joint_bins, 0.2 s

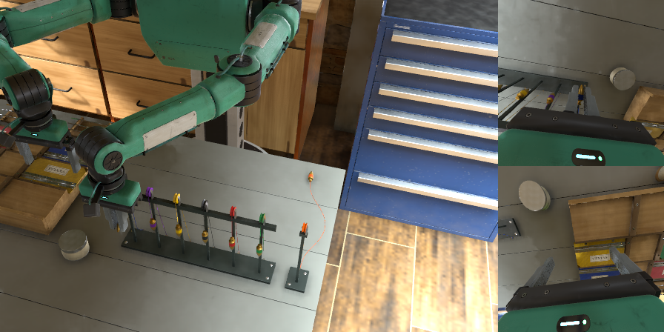R joints 93 33 -84 84 -88 98 -129, 668 -185 139, 0 0 -100, 0 -100 0, 110. L joints 95 -2 -89 31 -88 94 -150, 796 34 127, 1 0 -100, -6 -100 0, 12. Torso joints 516. Camera 1404 437 957, -71 -14 -69, -22 98 2

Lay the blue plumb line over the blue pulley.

128 128 128 128 128 128 128 255 127 128 128 128 128 129 128 0 128
